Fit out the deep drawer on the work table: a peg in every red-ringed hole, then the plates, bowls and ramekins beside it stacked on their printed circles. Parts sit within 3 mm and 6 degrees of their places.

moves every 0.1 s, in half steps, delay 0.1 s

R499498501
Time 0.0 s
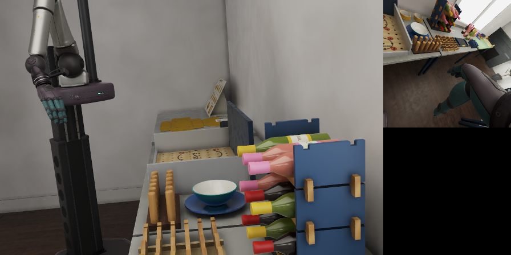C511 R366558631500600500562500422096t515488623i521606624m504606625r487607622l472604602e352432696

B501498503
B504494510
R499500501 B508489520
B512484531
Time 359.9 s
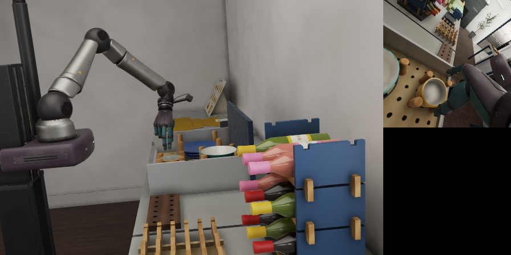C511 R468596657499600500491500400096t515488623i524602626m506606625r490541563l478540557e407488655

Rr500500502
Rl500500501
hold
hold
Rl501499501
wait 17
R497472497
R491444497
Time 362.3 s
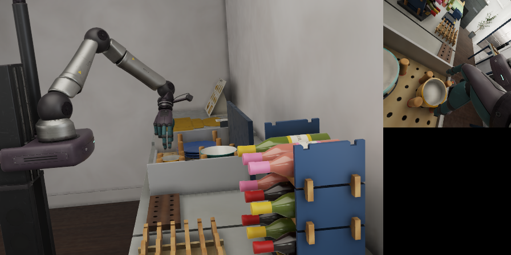C511 R468596657499600500491500400096t515488623i524602626m506606625r490540566l479539560e406487655

R476410497
R455394496
R425400495
R402420493
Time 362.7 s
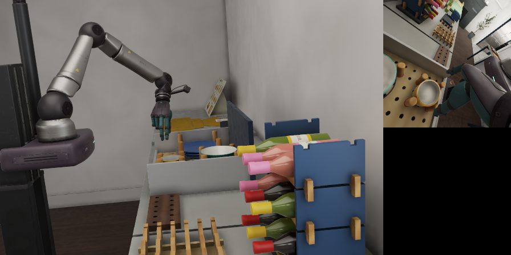C511 R462580657499600501491500400096t515488623i524602625m506606625r490540566l479539560e399478648

R399448493
R413472493
R442488495
hold
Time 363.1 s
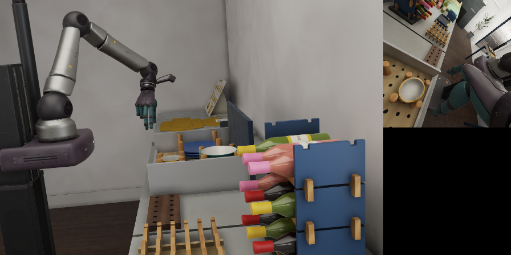C511 R449574656499600500491500400096t515488623i524602625m506606625r490540566l479539560e390471641

hold
hold
hold
hold
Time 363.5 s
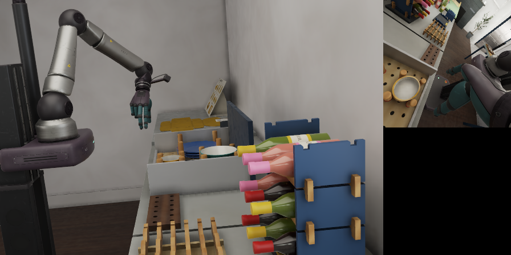C511 R446574656499600500491500400096t515488623i524602625m506606625r490540566l479539560e389470641

hold
hold
hold
hold
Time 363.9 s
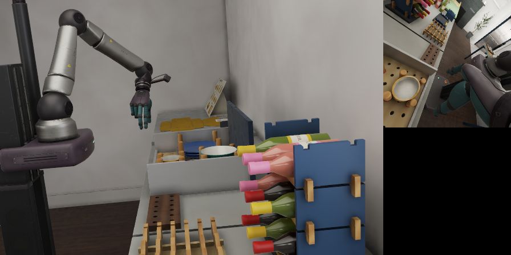C511 R446574656499600500491500400096t515488623i524602625m506606625r490540566l479539560e389470641

hold
hold
hold
hold
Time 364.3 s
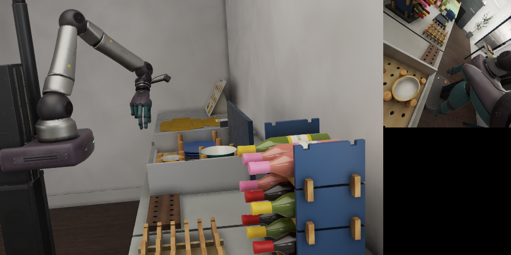C511 R446574656499600500491500400096t515488623i524602625m506606625r490540566l479539560e389470641

done
